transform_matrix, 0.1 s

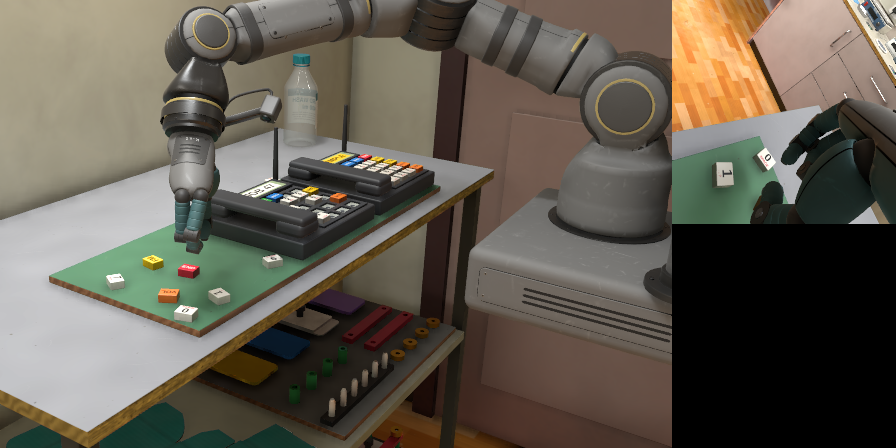R 375 423 777, 0 -1 -100, -49 87 -1, 9, tips 15 24 90, 15 55 91, 5 36 62. Base. Camera -121 992 1094, 47 -80 -36, -85 -52 4
matrix: -0.873 -0.487 0.001 0.375 -0.487 0.873 -0.015 0.423 0.006 -0.013 -1.000 0.777; gripper: 0.009; thumb: 0.015 0.024 0.090; index: 0.015 0.055 0.091; middle: 0.005 0.036 0.062
base: 0.000 0.000 0.000

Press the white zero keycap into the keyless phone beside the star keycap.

matrix: -0.961 -0.278 0.001 0.361 -0.278 0.961 -0.004 0.464 0.000 -0.004 -1.000 0.762
